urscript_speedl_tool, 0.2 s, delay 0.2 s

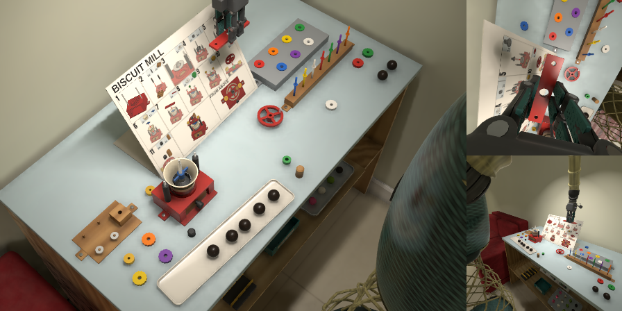R -8 983 1066, 0 100 0, 77 0 -64, 28. Base. Camera 2062, 0 83 56, 100 0 0

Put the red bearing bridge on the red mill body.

speedl(in_tool([-0.214, 0.096, 0.039, 0.00, 0.00, 0.00]), a=5)
rq_move(255)
set_base([0.000, 0.000, 0.00])
